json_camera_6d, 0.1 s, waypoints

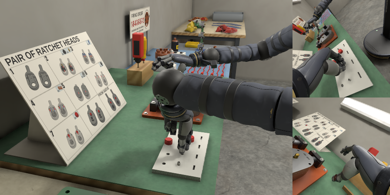R 70 -90 1182, -69 72 11, -69 -60 -41, 87, tips 15 -4 124, 23 97 125, 6 97 125, -10 40 66, -21 39 60. L 94 126 736, 0 93 36, -29 35 -89, 1, tips 15 -38 125, 24 -55 126, 7 -54 126, -10 -41 63, -21 -39 57. Base. Camera 422, 0 -93 -37
{"right": {"position": [0.070, -0.090, 1.182], "rotation": [0.226, 0.355, -0.907, -0.691, -0.598, -0.406], "gripper": 0.087, "thumb": [0.015, -0.004, 0.124], "index": [0.023, 0.097, 0.125], "middle": [0.006, 0.097, 0.125], "ring": [-0.010, 0.040, 0.066], "little": [-0.021, 0.039, 0.060]}, "left": {"position": [0.094, 0.126, 0.736], "rotation": [0.956, 0.103, -0.273, -0.292, 0.346, -0.892], "gripper": 0.001, "thumb": [0.015, -0.038, 0.125], "index": [0.024, -0.055, 0.126], "middle": [0.007, -0.054, 0.126], "ring": [-0.010, -0.041, 0.063], "little": [-0.021, -0.039, 0.057]}, "base": [0.000, 0.000, 0.000]}

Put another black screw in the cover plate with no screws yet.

{"right": {"position": [0.071, -0.090, 1.181], "rotation": [0.229, 0.354, -0.907, -0.692, -0.595, -0.408], "gripper": 0.087, "thumb": [0.015, -0.005, 0.124], "index": [0.023, 0.098, 0.125], "middle": [0.006, 0.097, 0.125], "ring": [-0.010, 0.041, 0.065], "little": [-0.021, 0.039, 0.060]}, "left": {"position": [0.094, 0.093, 0.766], "rotation": [0.988, 0.055, -0.147, -0.157, 0.363, -0.918], "gripper": 0.000, "thumb": [0.015, -0.042, 0.124], "index": [0.023, -0.052, 0.125], "middle": [0.006, -0.054, 0.125], "ring": [-0.010, -0.041, 0.063], "little": [-0.022, -0.039, 0.058]}, "base": [0.000, 0.000, -0.001]}
